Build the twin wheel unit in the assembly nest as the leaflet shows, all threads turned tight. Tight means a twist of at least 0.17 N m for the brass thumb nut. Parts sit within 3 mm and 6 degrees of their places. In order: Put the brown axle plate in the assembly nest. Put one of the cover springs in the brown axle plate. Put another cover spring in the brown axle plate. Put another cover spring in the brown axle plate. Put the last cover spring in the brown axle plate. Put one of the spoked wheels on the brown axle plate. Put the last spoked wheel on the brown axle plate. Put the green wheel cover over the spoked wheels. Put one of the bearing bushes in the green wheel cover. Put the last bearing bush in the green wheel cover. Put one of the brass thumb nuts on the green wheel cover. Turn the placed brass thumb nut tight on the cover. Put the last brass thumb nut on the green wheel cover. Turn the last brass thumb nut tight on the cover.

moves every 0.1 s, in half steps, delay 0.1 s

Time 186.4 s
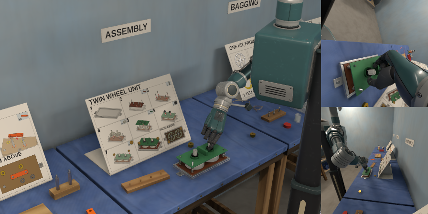C527 R548723622468594506482500402022t515521625i515572625m506544574r490540566l478539559e625641685

R500454496
R500440498
R500440498
R500452498
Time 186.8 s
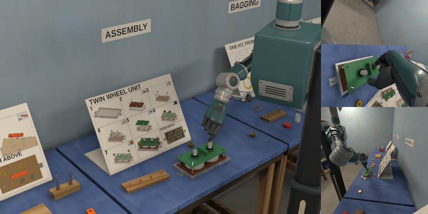C527 R548712622468594506482500402022t515521625i515572625m506544574r490540566l478539559e627637686

R500470496
hold
hold
hold
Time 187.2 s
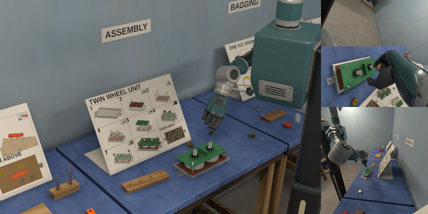C527 R548707622468594506482501402022t515521625i515572625m506544574r490540566l478539559e628634687

Rt500499500i500502500m500500501
R500498496t500492501i501510502m500501510
Rt500480501i502518501m499509531
Rt500472499i505527499m499537547
Rt500474497i507523497m499559539
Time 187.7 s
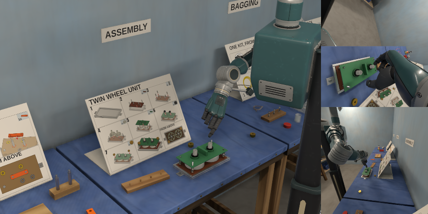C527 R548707621468594506482500402042t515509626i516586627m505546595r490540566l478539559e628634687

Ri507515497m501547520
Rm502528503
Rm502512500
Ri500501500m501507500
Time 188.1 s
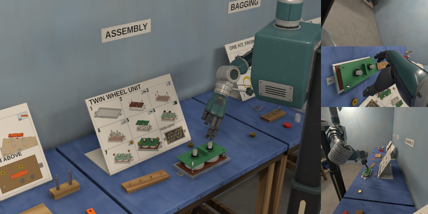C527 R548707621468594506482500402096t515488623i524605624m506601625r490540566l478539559e628634687

hold
hold
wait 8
Re513512493
Re521526486
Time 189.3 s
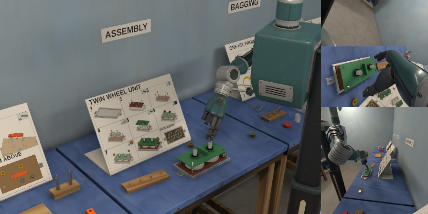C527 R548707621468594506482500402096t515488623i524606624m507606625r490540566l478539559e628634687

Re526534480
R500500496e524534480
Re522534478
Re522536476
